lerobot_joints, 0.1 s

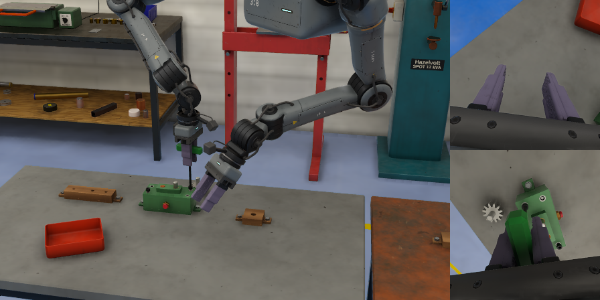R joints 67 41 -129 118 -45 -38 -145, 226 -208 162, 0 0 -100, 85 52 0, 22. L joints -31 -8 -25 107 24 -38 158, 354 57 179, 62 -12 -78, -18 -98 0, 52. Torso joints 749. Base. Camera 1126 1268 971, -52 -75 -41, -82 57 0
{"right_j1.pos": 67.1, "right_j2.pos": 41.3, "right_j3.pos": -129.0, "right_j4.pos": 117.7, "right_j5.pos": -44.9, "right_j6.pos": -38.4, "right_j7.pos": -145.2, "right_grip.pos": 23, "left_j1.pos": -30.6, "left_j2.pos": -8.3, "left_j3.pos": -24.6, "left_j4.pos": 107.3, "left_j5.pos": 24.5, "left_j6.pos": -37.5, "left_j7.pos": 158.2, "left_grip.pos": 55, "t1.pos": 748.7, "forward.pos": 0.0, "left.pos": 0.0, "turn_left.pos": 0.0}

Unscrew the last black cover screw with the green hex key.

{"right_j1.pos": 67.5, "right_j2.pos": 41.5, "right_j3.pos": -128.8, "right_j4.pos": 118.5, "right_j5.pos": -45.7, "right_j6.pos": -38.5, "right_j7.pos": -144.5, "right_grip.pos": 0, "left_j1.pos": -30.5, "left_j2.pos": -8.4, "left_j3.pos": -24.6, "left_j4.pos": 107.3, "left_j5.pos": 24.5, "left_j6.pos": -37.5, "left_j7.pos": 158.2, "left_grip.pos": 55, "t1.pos": 748.8, "forward.pos": 0.0, "left.pos": 0.0, "turn_left.pos": 0.0}
